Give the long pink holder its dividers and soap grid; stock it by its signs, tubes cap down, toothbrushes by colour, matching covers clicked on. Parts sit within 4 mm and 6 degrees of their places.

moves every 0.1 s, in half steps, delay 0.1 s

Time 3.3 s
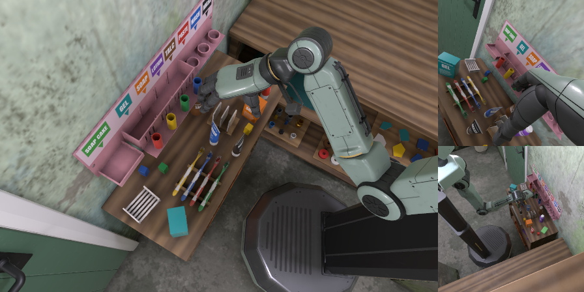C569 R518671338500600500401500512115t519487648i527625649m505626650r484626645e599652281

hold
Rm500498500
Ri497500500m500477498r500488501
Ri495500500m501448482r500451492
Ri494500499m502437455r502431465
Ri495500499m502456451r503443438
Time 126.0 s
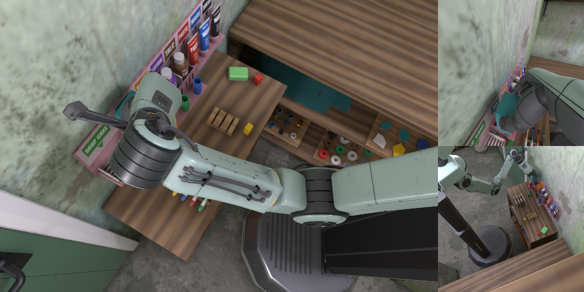C569 R465639322456587523546500589040t519516649i519595650m508554576r486552567e554637275

R484506523501506502500
R491506509
hold
hold
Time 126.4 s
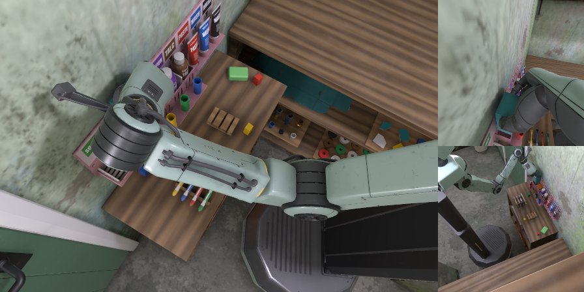C569 R462640327457587525550500587040t519516649i519595650m508554576r486552567e549634277

hold
R500504500
R498508501
R500516500
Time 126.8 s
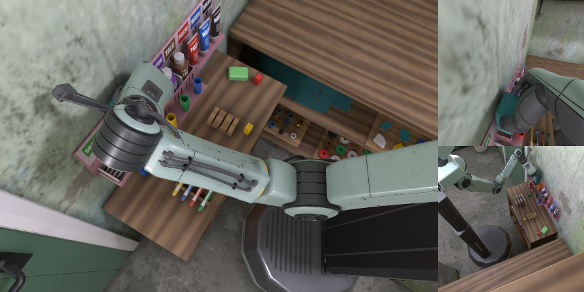C569 R461641327457587525550500587040t519516649i519595650m508554576r486552567e550634277

R500526500
R500542500
R502556499
R502562499
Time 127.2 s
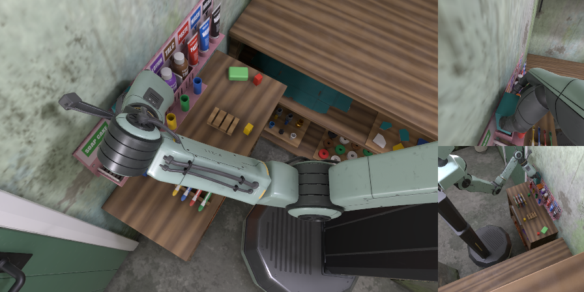C569 R461649327457587525550500587040t519516649i519595650m508554576r486552567e552636277

R500558500501500502500
R500544500
R502528499
R502514499
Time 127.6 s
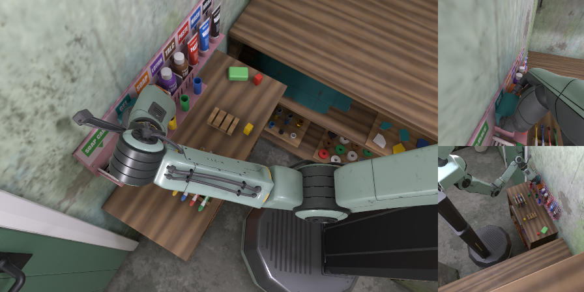C569 R461661327456586525550500587040t519516649i519595650m508554576r486552567e556639277

hold
hold
hold
hold
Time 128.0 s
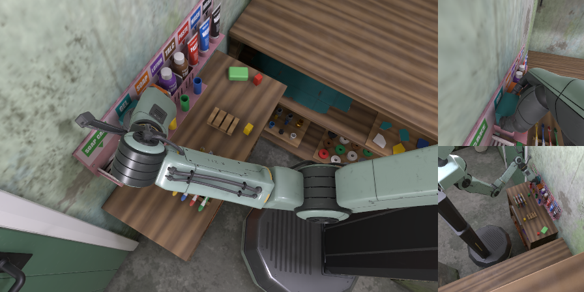C569 R461661327456586525550500587040t519516649i519595650m508554576r486552567e556639277

hold
R500498500
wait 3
Rt501506500i501494500
Rt501500500i500499500
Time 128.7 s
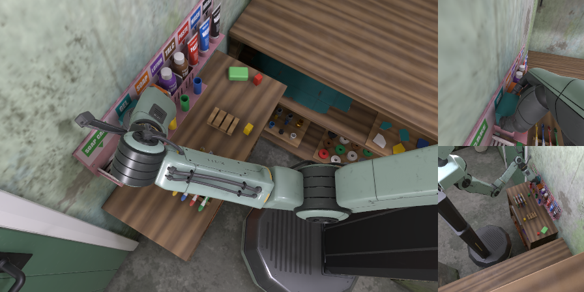C569 R461661327456586525550500587040t519516649i519596650m508554576r486552567e556639277

Rt500499500i500501500
hold
Rt500499500i500501500
Rt500499500i500501500
Rt500495500i500505500m500500501r500500501
